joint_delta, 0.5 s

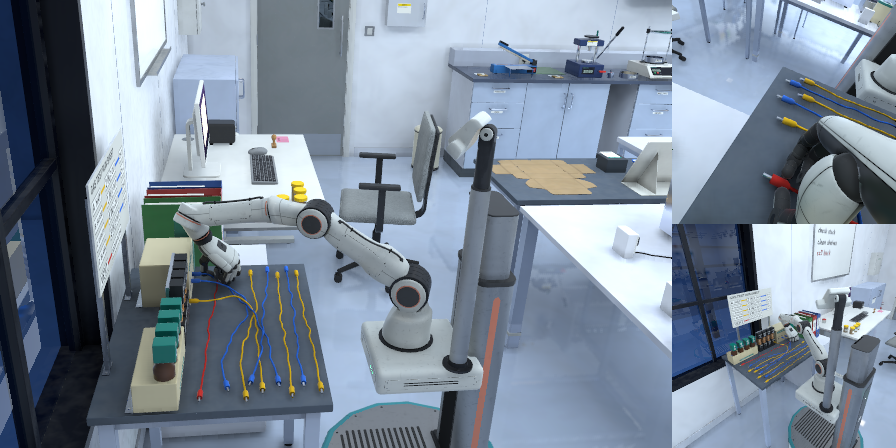R joints 21 52 50 -59 119 128, 653 -332 1, 22 -25 -94, -97 4 -24, 4, tips 24 48 154, 26 84 156, 9 62 105, -14 57 94, -30 56 85. Torso joints 347. Base. Camera 560 1735 1109, -14 -91 -40, -99 13 4

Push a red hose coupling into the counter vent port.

R500501503507490506496t500505500i500496501m500500500r500500500l500500500 B500500500
